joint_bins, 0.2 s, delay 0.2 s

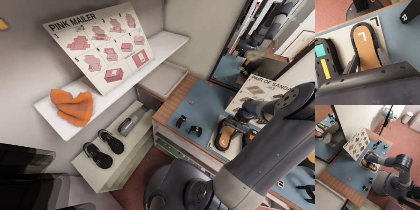R joints 3 47 85 -1 70 -2, 452 -21 62, -38 0 -93, 0 100 0, 60. Torso joints 511. Base. Camera 2 196 707, 48 34 -81, 58 -82 0

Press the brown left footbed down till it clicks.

128 116 136 129 104 128 139 128 128 128 128
